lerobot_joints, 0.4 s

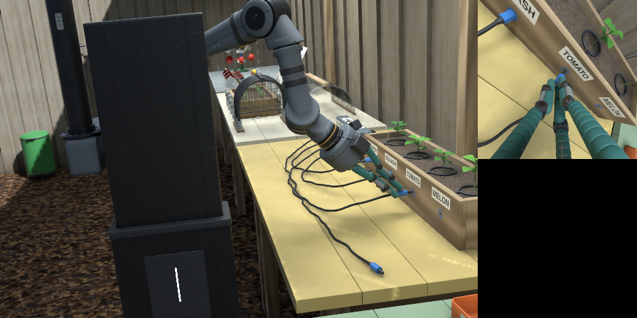R joints 22 110 62 107 -39 -44 113, -29 -531 62, 0 -71 -70, 0 -70 71, 10. Torso joints 791. Base. Camera -1218 -91 526, 96 -6 -28, -9 -99 -9
{"j1.pos": 22.3, "j2.pos": 109.6, "j3.pos": 62.3, "j4.pos": 106.8, "j5.pos": -38.9, "j6.pos": -44.2, "j7.pos": 113.1, "grip.pos": 8, "t1.pos": 791.3, "forward.pos": 0.0, "left.pos": 0.0, "turn_left.pos": 0.0}

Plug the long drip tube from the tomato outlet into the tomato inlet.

{"j1.pos": 24.0, "j2.pos": 105.8, "j3.pos": 63.6, "j4.pos": 103.3, "j5.pos": -39.0, "j6.pos": -43.4, "j7.pos": 114.8, "grip.pos": 0, "t1.pos": 791.3, "forward.pos": 0.0, "left.pos": 0.0, "turn_left.pos": 0.0}
